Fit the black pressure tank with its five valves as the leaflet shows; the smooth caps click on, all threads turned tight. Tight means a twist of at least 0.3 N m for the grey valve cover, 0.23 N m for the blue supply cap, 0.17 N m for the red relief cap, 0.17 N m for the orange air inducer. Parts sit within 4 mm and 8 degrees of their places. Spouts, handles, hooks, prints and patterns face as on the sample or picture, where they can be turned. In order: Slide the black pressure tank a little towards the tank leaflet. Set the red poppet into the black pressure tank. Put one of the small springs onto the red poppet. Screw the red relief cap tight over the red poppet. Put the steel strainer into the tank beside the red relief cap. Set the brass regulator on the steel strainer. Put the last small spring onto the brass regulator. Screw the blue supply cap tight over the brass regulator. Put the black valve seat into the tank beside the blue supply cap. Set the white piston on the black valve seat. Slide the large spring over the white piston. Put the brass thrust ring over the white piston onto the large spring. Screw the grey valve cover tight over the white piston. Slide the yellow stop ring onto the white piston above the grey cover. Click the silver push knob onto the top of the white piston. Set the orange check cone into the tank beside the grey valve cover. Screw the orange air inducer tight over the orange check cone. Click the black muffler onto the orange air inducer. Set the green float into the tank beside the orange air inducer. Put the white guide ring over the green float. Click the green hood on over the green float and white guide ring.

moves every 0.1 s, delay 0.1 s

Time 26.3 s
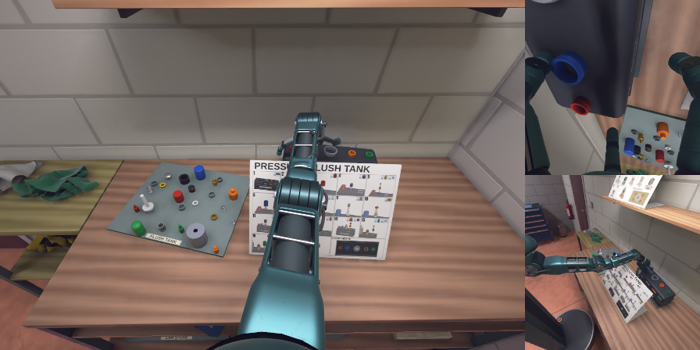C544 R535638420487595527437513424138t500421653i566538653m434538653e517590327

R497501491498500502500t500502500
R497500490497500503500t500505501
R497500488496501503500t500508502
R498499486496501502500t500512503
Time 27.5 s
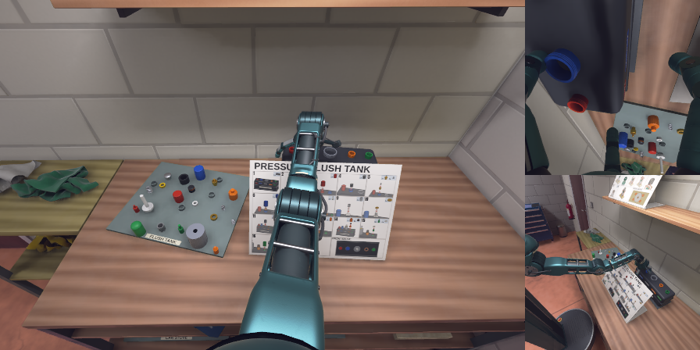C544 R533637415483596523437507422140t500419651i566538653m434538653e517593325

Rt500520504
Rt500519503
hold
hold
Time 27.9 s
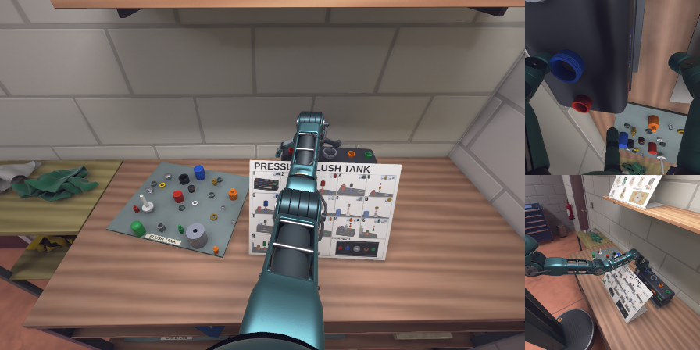C544 R534636416483596523437508423137t500423653i566538653m434538653e517594325

R497504493497501501500
R496503491495501501500
R495502488494502501500t500515502
R494501485493502501500
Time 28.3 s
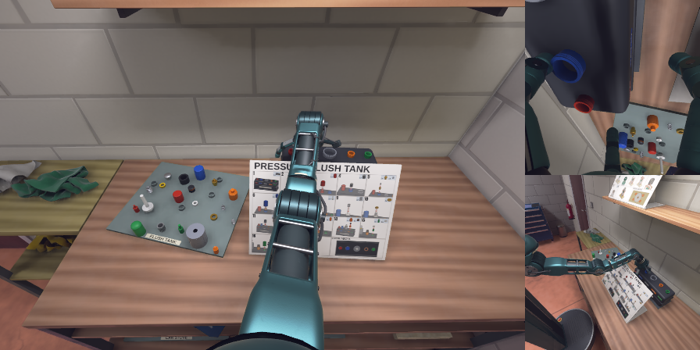C544 R533636415483596522437507423136t500424653i566538653m434538653e517594325

R494501483493502501500t500516503
R494500481492502501500
R495500481492503501500
R495501481492503501500t500520504
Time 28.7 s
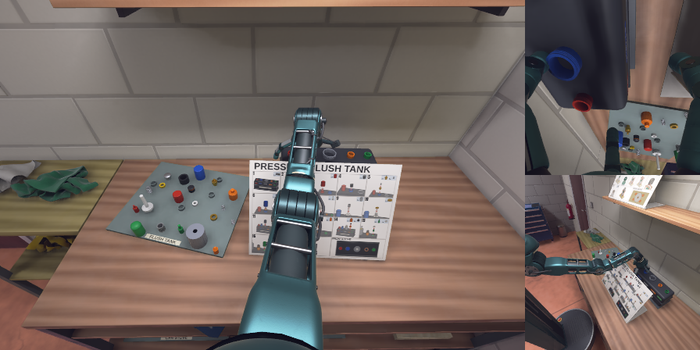C544 R531635410483598515437501423139t500419652i566538653m434538653e515594325

R496502483493502501500t500521504
R497503484493502501500t500522504
R498503486t500523504
Rt500524504
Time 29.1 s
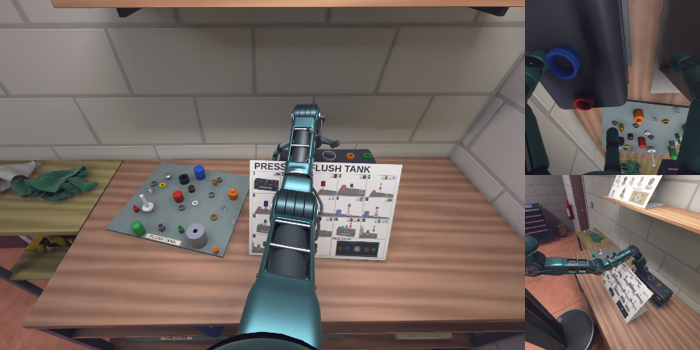C544 R530634407484598510437497423140t500419652i566538653m434538653e515594325

Rt500524503
hold
Rt500523503
hold
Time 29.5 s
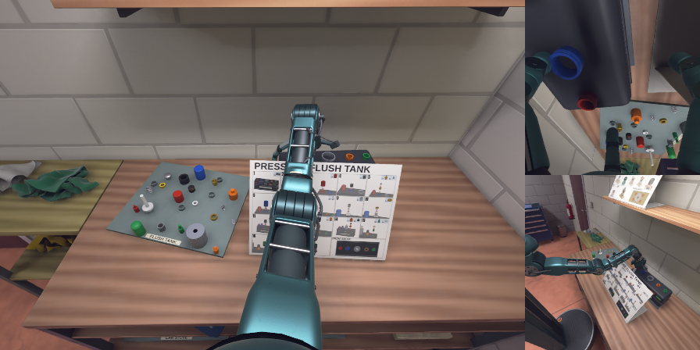C544 R530634406484598509436497423137t500423653i566538653m434538653e515595325

R499504493
Rt500519502
hold
Rt500517502
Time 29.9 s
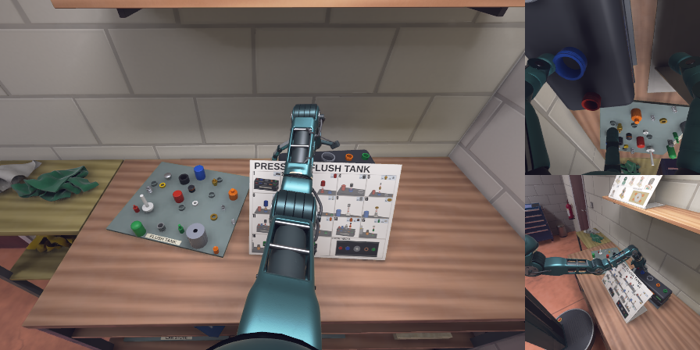C544 R530634406484598509436497423135t500426653i566538653m434538653e515595325

Rt500515502
Rt500514502
R499503498t500513501
R499500503t500512501
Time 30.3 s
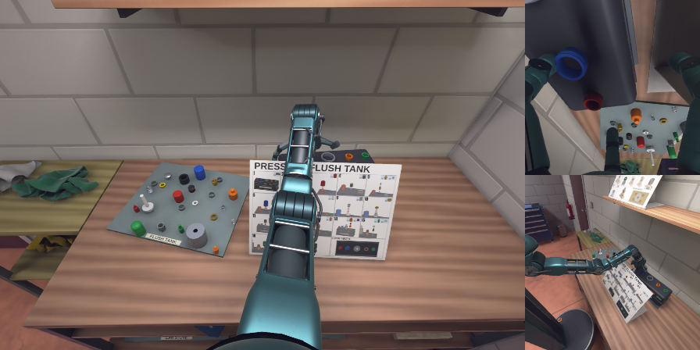C544 R530634406484598509436497423134t500427654i566538653m434538653e515595325

R498495507499501499500t500511501
R497488508500501495500t500507501
R498479509501500491500t500502501
R500472509502499488500t500495500
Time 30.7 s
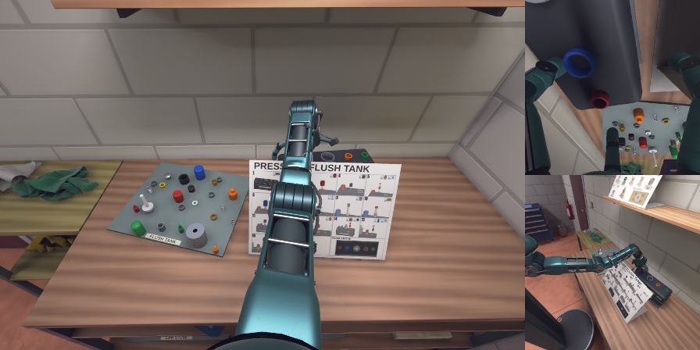C544 R530632408487599508435498424128t500436654i566538653m434538653e513590327

R498472509502498487500t500489498
R494475508501499487500t500489498
R493483506501499490500t500492498
R496492503t500496499
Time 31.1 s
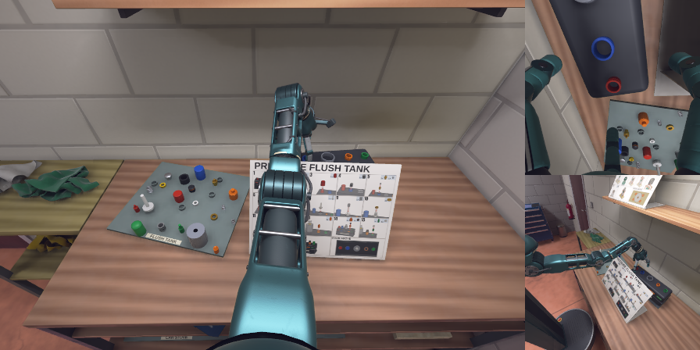C544 R529621413505599510437511423134t500427653i566538653m434538653e508584330

hold
hold
hold
hold
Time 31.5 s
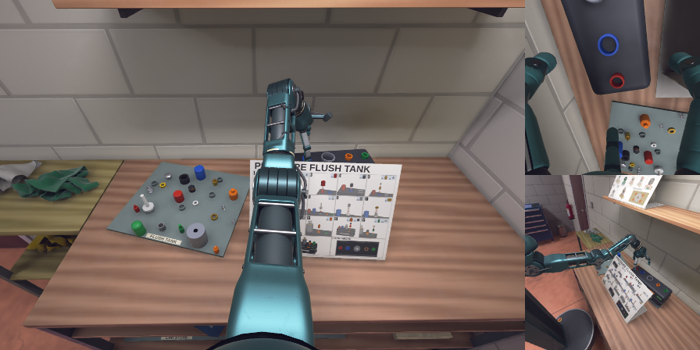C544 R529619413509599511438514423137t500423652i566538653m434538653e507583330

R499490498502500498500t500504500i497498500m503498500
R498477495504500496500t500510500i492496500m508496500
R497464489508500493500t500512500i490494500m510494500
R497457483511500491500t500509500i490494500m510494500
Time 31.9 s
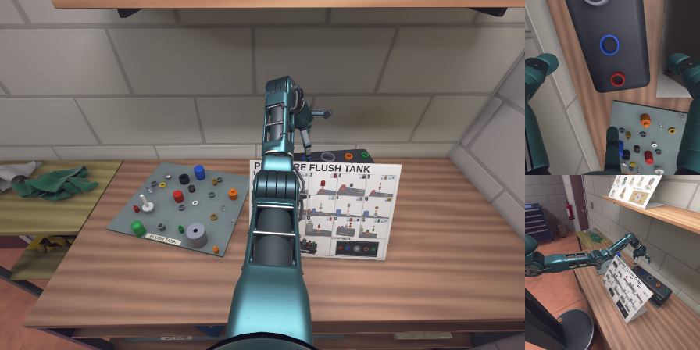C544 R528612412512598515439520423125t500430652i561535653m439535653e505588329

R495454481513500490500t500506500i490494500m510494500
R495456482513500490500t500504500i490494500m510494500
R497467486510500492500t500505500i490494500m510494500
R498479490506500494500t500507500i490494500m510494500
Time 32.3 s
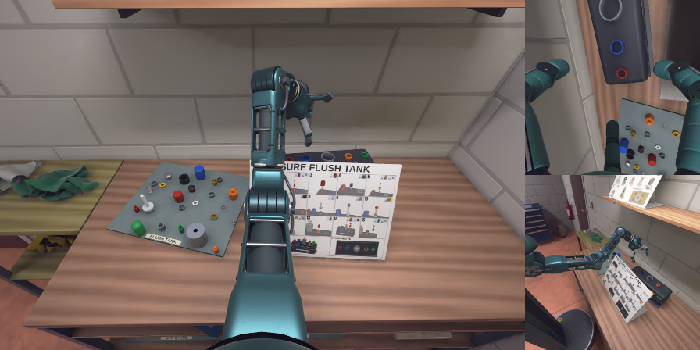C544 R527594405526591533443542429100t500438652i549528653m451528653e500596327

R500491495t500508500i490494500m510494500
R500497499501500499500t500509500i490494500m510494500
Rt500508500i490494500m510494500
Rt500510500i490494500m510494500
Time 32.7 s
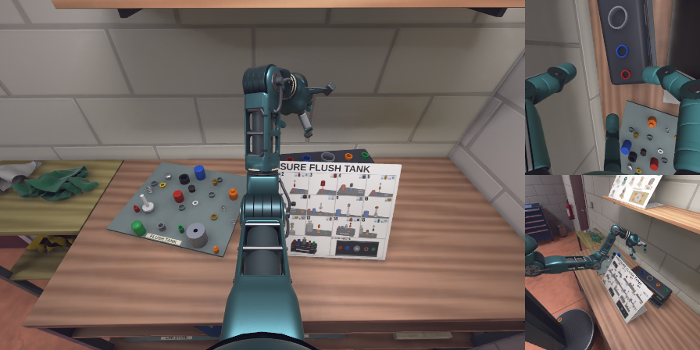C544 R527590403529588537445547431079t500447652i539522653m461522653e500597326

Rt500512500i489494500m511494500
Rt500512500i490494500m510494500 B493500500
Rt500512500i495497500m505497500 B482500501
Rt500512500i496498500m504498500 B468500502
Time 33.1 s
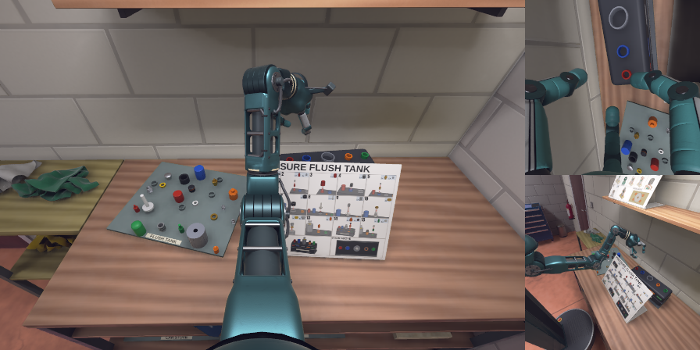C544 R527590403529588536445547431048t500462652i525515653m475515653e500597324

Rt500503499i495497498m505497498 B457500503
Rt500512496i482489492m518489492 B447500503
Rt500504500i500500501m500500501 B440500503
Rt500509498i492496497m508496497 B435500503
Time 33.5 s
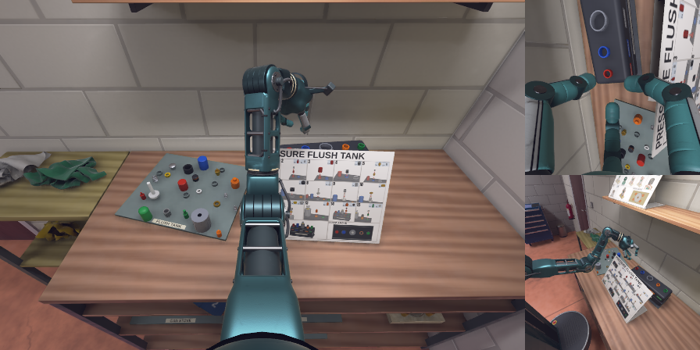C544 R527590403529588537445547431031t500471651i518510650m482510650e500597326

Rt500498502i509505503m491505503 B435500504
Ri506504502m494504502 B437500504
B441500503
B449500502
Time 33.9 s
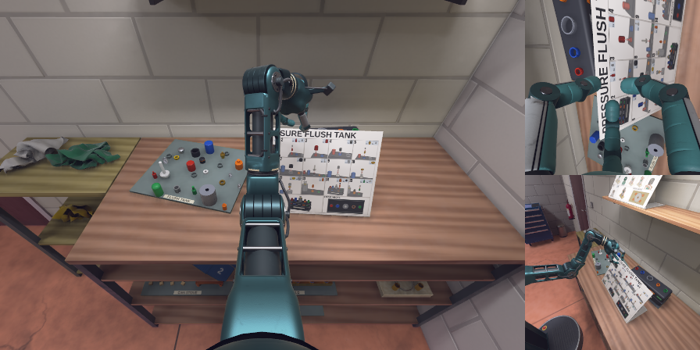C544 R527590403529588537445547431030t500475652i519511651m481511651e500597327

B459500502
B471500502
B484500501
B496500503
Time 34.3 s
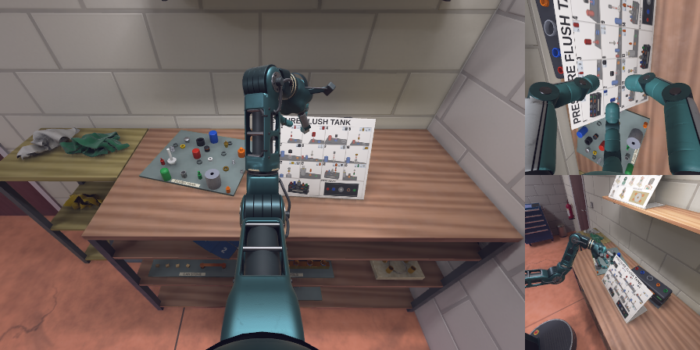C544 R527589404529588537445547431035t500474652i522513652m478513652e500597327

B502500509
B504500521
R498500500 B504500533
B505500545
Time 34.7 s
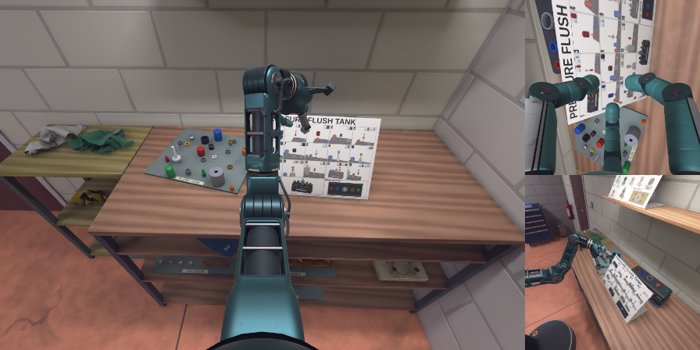C544 R527590403529588537445547431035t500474652i522513652m478513652e499597326

R497499499 B507500555
B508500563
R499501502 B509500570
B509500575
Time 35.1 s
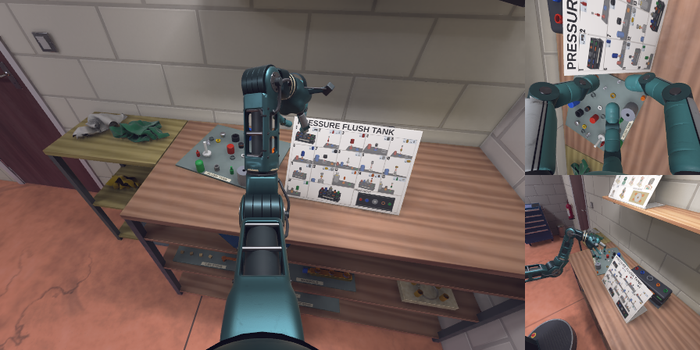C544 R526590403529588537445547431035t500474652i522513652m478513652e496597327

B510501579
B510501581
B510501581
B510501578
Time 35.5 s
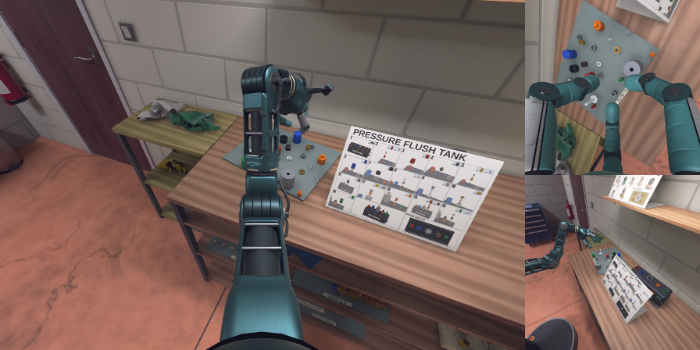C544 R526590403529588537445547431035t500474652i522513652m478513652e496597327

B509501575
B508501569
B508500562
B507500554
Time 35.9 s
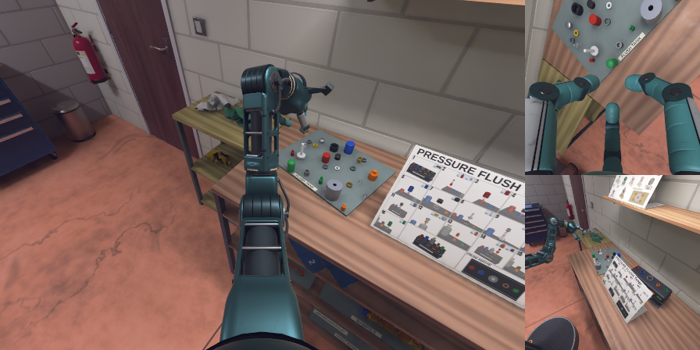C544 R526590403530588537445547431035t500474652i522513652m478513652e499597326

R501500500 B506500545
B504500534
R502500499 B503500522
B501500510
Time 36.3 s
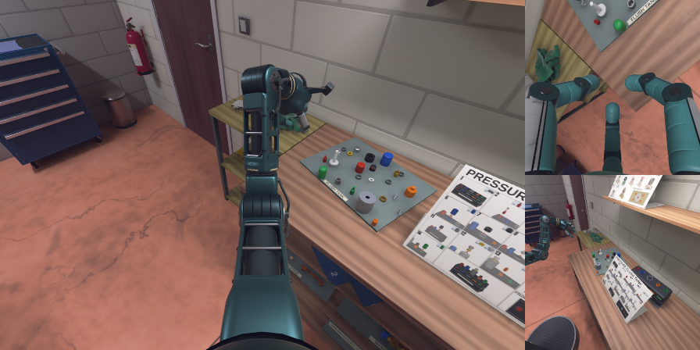C544 R526590403530588537445547431035t500474652i522513652m478513652e499597326

R502499499 B505500499
B515500490
B529500482
B541499476
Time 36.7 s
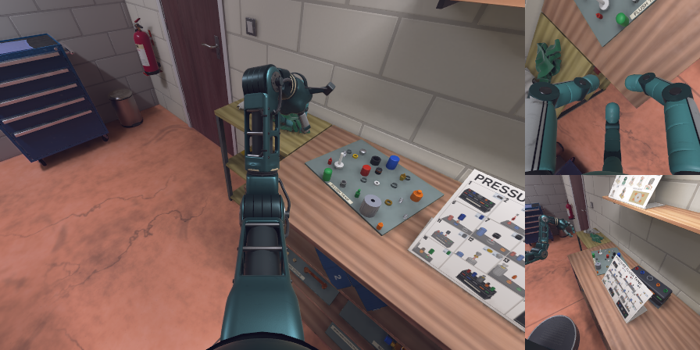C544 R527589404530588537445548431035t500474652i522513652m478513652e500597328

R501505506 B551499469
R502503504499501500500 B558498465
B563498463
B565498462
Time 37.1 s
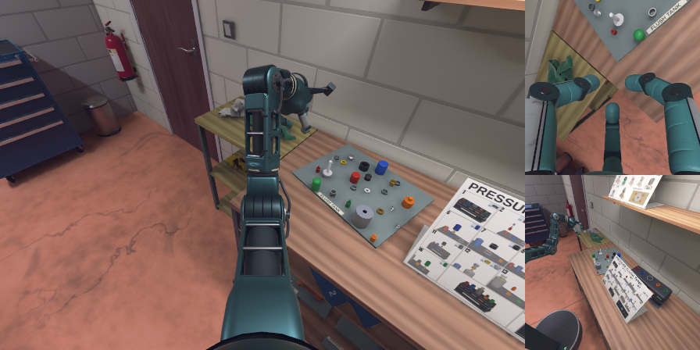C544 R527590403530588536445547431035t500474652i522513652m478513652e500597326

B565498463
B561498464
B554498469
B545499474
